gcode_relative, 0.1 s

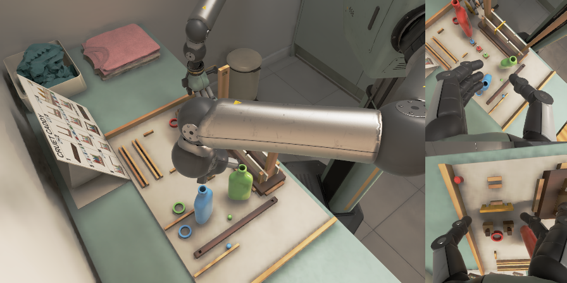R 580 -134 83, 1 0 -100, -52 85 0, 90, tips 0 -55 145, 23 102 129, 0 52 146, -23 102 129. L 543 298 310, -18 -51 -84, -95 30 2, 46, tips 0 33 144, 23 -31 146, 0 -31 146, -23 -32 146. Base. Camera 569 718 949, -3 -60 -80, -100 7 -1

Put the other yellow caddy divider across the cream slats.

T1 G91 G1 X-1.0 Y-0.1 Z-10.0 A0.0 B0.0 C0.0 S83.4
T1 M100 (middle) 0.0 -3.5 -0.1
T2 G91 G1 X0.0 Y0.0 Z0.0 A0.0 B0.0 C0.0 S47.1
